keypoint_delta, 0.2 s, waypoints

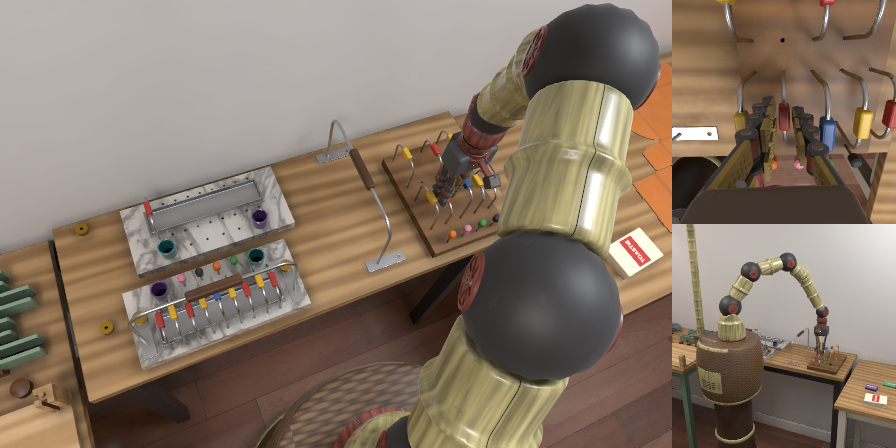R 343 928 564, 0 100 -1, 91 0 41, 18. Base. Camera 1005, 9 89 45, 99 -10 0

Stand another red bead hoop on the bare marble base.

R501507499515500509483500495 B500500500
